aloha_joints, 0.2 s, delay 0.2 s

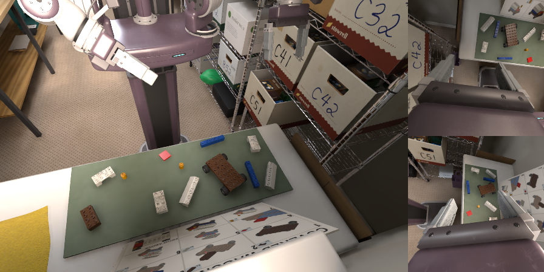R joints 9 -3 18 135 73 51 8, 343 -61 331, 23 71 -66, 92 7 39, 94. L joints 38 -1 7 133 37 28 105, 355 341 327, 42 -3 -91, -10 -99 -1, 94. Torso joints 851. Base. Camera 800 -93 645, -57 25 -79, 35 94 5
[0.663, -0.026, 0.117, 2.314, 0.644, 0.489, 1.837, 1.00, 0.151, -0.045, 0.310, 2.355, 1.273, 0.885, 0.145, 1.00, 0.851, 0.000, 0.000, 0.000]

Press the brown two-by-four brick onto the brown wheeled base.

[0.657, -0.037, 0.115, 2.324, 0.641, 0.486, 1.845, 1.00, 0.166, -0.047, 0.311, 2.358, 1.266, 0.894, 0.139, 1.00, 0.851, 0.033, 0.056, -0.047]
